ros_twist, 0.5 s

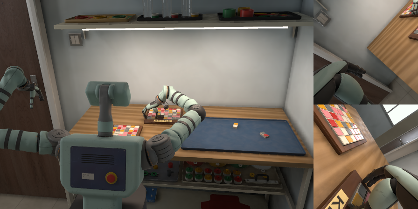R 655 -98 870, 17 7 -98, -3 100 6, 56, tips 13 5 104, 18 73 105, 3 73 105. L 334 419 1092, 0 0 -100, -100 0 0, 81, tips 13 10 103, 18 -89 104, 3 -90 105. Base. Camera -839 -382 1643, 90 15 -41, 15 -99 -3

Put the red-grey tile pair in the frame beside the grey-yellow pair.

right_twist: {linear: {x: 0.001, y: 0.001, z: 0.024}, angular: {x: 0.00, y: 0.00, z: 0.00}}
right_gripper: {position: 0.056}
right_thumb: {thumb_x: 0.000, thumb_y: 0.000, thumb_z: 0.000}
right_index: {index_x: 0.000, index_y: 0.000, index_z: 0.000}
right_middle: {middle_x: 0.000, middle_y: 0.000, middle_z: 0.000}
left_twist: {linear: {x: 0.000, y: 0.000, z: 0.000}, angular: {x: 0.00, y: 0.00, z: 0.00}}
left_gripper: {position: 0.081}
left_thumb: {thumb_x: 0.000, thumb_y: 0.000, thumb_z: 0.000}
left_index: {index_x: 0.000, index_y: 0.000, index_z: 0.000}
left_middle: {middle_x: 0.000, middle_y: 0.000, middle_z: 0.000}
cmd_vel: {linear: {x: 0.000, y: 0.000}, angular: {z: 0.000}}
